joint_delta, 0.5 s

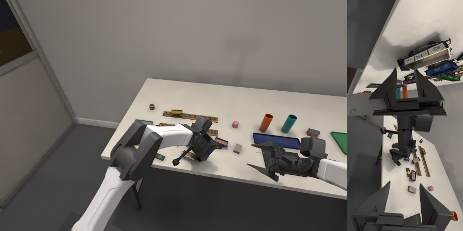R joints -2 24 108 13 43 97, 508 -160 153, 41 72 -56, 87 -11 48, 75. L joints 27 49 76 20 82 -12, 549 28 20, 44 -39 -81, 67 74 0, 44. Camera 35 23 714, 72 20 -66, 27 -96 0

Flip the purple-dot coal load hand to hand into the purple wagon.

L502506506485503507480
